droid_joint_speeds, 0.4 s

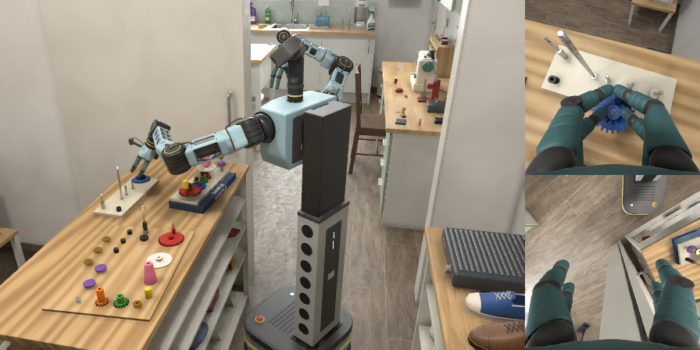R joints 138 67 -104 102 -64 116 129, 392 -330 396, 0 0 -100, 0 100 0, 112, tips 19 -66 131, 19 66 131, -19 66 131, -19 -66 131. L joints 59 56 -60 91 -138 85 -14, 587 401 124, 37 38 -85, 71 -71 0, 0, tips 19 8 130, 19 -6 130, -19 -15 131, -19 19 131. Torso joints 752. Base. Camera -1044 1374 979, 61 -66 -43, -74 -68 -1

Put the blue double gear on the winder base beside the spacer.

[0.00, 0.00, 0.00, 0.00, 0.00, 0.00, 0.00, 0.00, 0.000, 0.000, 0.000, 0.000, 0.000, 0.000, 0.000, 0.000, 0.000, 0.000, 0.000, 0.000, 0.04, -0.10, -0.01, -0.17, -0.03, -0.05, -0.06, 1.00, 0.000, 0.000, 0.000, 0.000, 0.000, 0.000, 0.000, 0.000, 0.000, 0.000, 0.000, 0.000, 0.000, 0.000, 0.000, 0.000]
